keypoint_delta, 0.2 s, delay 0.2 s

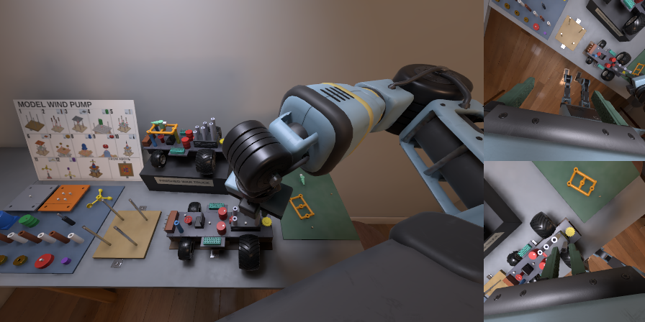R 40 356 201, 10 98 19, 87 0 -49, 19. L -298 72 80, 0 100 0, 94 0 34, 110. Base. Head -20 45. Camera 536, 0 71 71, 100 0 0

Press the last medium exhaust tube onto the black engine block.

R535466534492502499503502490 L500500500
